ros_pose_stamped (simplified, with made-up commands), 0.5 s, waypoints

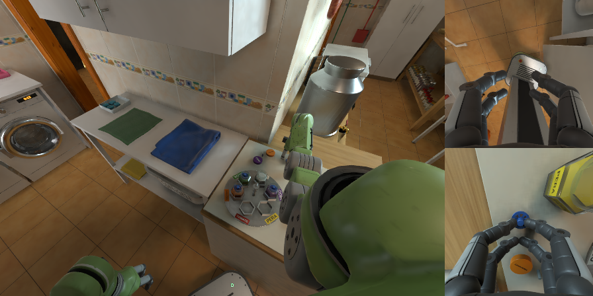R 475 -629 31, 0 0 -100, -51 86 0, 10, tips 18 -9 147, 18 17 146, -18 7 147, -18 -7 146. L 243 187 99, 0 0 -100, 36 -93 0, 40, tips 18 28 147, 18 -28 146, -18 -28 146, -18 28 147. Base. Camera 103 -38 761, 61 -30 -74, -45 -89 0
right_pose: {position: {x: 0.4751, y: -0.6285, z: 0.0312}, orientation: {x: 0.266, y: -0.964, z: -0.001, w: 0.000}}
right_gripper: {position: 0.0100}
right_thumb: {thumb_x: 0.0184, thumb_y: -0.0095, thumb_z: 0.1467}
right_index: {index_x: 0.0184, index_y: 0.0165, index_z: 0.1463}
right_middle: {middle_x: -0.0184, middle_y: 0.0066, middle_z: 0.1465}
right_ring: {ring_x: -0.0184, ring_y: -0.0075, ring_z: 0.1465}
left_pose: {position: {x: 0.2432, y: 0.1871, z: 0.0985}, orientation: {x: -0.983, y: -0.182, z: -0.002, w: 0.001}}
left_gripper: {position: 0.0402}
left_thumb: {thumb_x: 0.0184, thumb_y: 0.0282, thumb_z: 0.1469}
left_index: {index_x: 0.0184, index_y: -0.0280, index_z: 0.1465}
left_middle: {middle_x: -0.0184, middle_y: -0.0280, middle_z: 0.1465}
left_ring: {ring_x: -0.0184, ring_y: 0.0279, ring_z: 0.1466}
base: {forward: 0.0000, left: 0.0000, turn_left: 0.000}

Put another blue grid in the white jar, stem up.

right_pose: {position: {x: 0.4731, y: -0.6191, z: 0.0411}, orientation: {x: 0.266, y: -0.964, z: -0.001, w: 0.000}}
right_gripper: {position: 0.0000}
right_thumb: {thumb_x: 0.0184, thumb_y: 0.0026, thumb_z: 0.1412}
right_index: {index_x: 0.0184, index_y: -0.0009, index_z: 0.1392}
right_middle: {middle_x: -0.0184, middle_y: -0.0088, middle_z: 0.1380}
right_ring: {ring_x: -0.0184, ring_y: 0.0078, ring_z: 0.1382}
left_pose: {position: {x: 0.2425, y: 0.1874, z: 0.0987}, orientation: {x: -0.983, y: -0.182, z: -0.003, w: 0.000}}
left_gripper: {position: 0.0397}
left_index: {index_x: 0.0184, index_y: -0.0276, index_z: 0.1467}
left_middle: {middle_x: -0.0184, middle_y: -0.0276, middle_z: 0.1467}
left_ring: {ring_x: -0.0184, ring_y: 0.0282, ring_z: 0.1467}
base: {forward: -0.0001, left: -0.0001, turn_left: 0.000}
